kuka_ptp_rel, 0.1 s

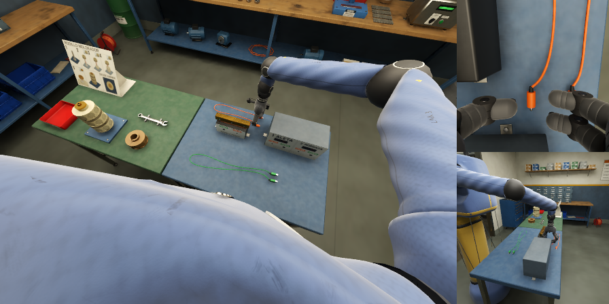R joints 81 2 -109 74 -69 -4 160, 771 150 63, 0 0 -100, 100 4 0, 36, tips 0 -30 158, 15 28 160, -15 28 160. Torso joints 867. Base. Camera 115 26 862, 40 21 -89, 45 -89 0

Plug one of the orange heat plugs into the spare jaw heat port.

PTP_REL {A1 -0.54, A2 -0.09, A3 -0.20, A4 -0.54, A5 0.39, A6 -0.28, A7 -0.40}
GRIP(34.9)
SET_thumb({thumb_x 0.0, thumb_y 8.0, thumb_z -3.7})
SET_index({index_x 0.0, index_y 0.8, index_z 1.2})
SET_middle({middle_x 0.0, middle_y 0.8, middle_z 1.2})
